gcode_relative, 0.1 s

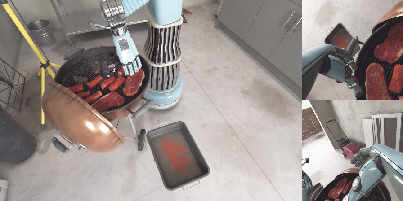R 583 30 1135, -64 51 -57, 69 71 -14, 108, tips 16 23 126, 25 155 127, 7 155 127, -11 156 122, -28 156 103. L 380 417 886, -11 -66 -74, 8 -75 65, 50, tips 17 -56 128, 25 -123 127, 6 -123 127, -12 -124 123, -28 -127 106. Camera 472 1010 1383, -21 -56 -80, -94 34 1

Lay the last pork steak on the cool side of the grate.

M2
